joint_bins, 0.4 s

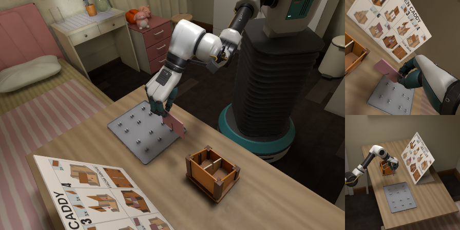R joints 67 31 65 -4 -93 15, 600 -570 194, -11 -12 -99, 74 -67 0, 1, tips 15 38 125, 24 54 126, 7 53 125, -9 41 62, -22 39 56. Torso joints 221. Base. Camera 1020 -485 601, -70 -10 -71, -3 99 -11

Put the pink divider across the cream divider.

152 93 91 97 145 140 1 128 128 128 128 128 128 128 128 128 128 128 128 128 128 128 128 128 128 128
